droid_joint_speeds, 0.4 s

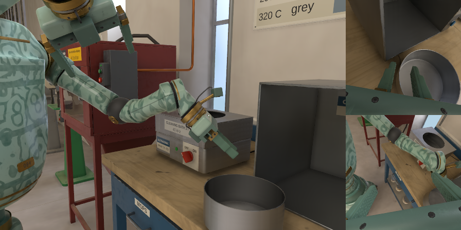R joints 73 41 -35 111 -101 104 -86, 418 -102 375, -5 79 -61, 86 35 38, 110. L joints 58 8 -46 76 35 -89 -110, 684 84 145, 74 1 -67, 2 -100 1, 31. Torso joints 362. Camera 637 -576 358, -16 97 -18, 99 16 0

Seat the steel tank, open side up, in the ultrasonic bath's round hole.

[0.00, 0.00, 0.00, 0.00, 0.00, 0.00, 0.00, 0.00, 0.00, -0.01, -0.09, -0.24, -0.11, 0.30, -0.07, 0.75, 0.000]
